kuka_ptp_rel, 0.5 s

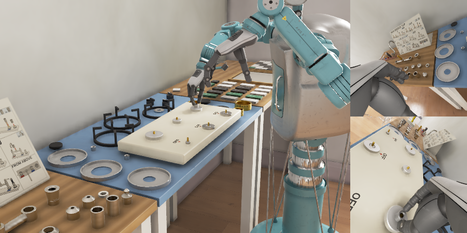R joints 92 56 -98 125 58 -48 34, 453 -144 86, 0 0 -100, 71 70 0, 10, tips 12 28 124, 16 63 125, 6 44 64. L joints 13 81 43 115 79 -105 29, 389 488 341, 0 0 -100, -97 -25 0, 96, tips 15 12 123, 21 -106 124, 4 -106 125. Torso joints 263. Base. Camera 517 1619 628, 1 -95 -33, -100 -1 -2

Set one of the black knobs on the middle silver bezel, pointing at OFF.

R: PTP_REL {A1 -0.62, A2 10.86, A3 3.07, A4 -2.95, A5 -0.31, A6 -1.93, A7 4.93}
R: GRIP(30.1)
R: SET_thumb({thumb_x 2.1, thumb_y -9.9, thumb_z 0.1})
R: SET_index({index_x 0.9, index_y 12.7, index_z -0.8})
R: SET_middle({middle_x 0.0, middle_y -0.3, middle_z 8.5})
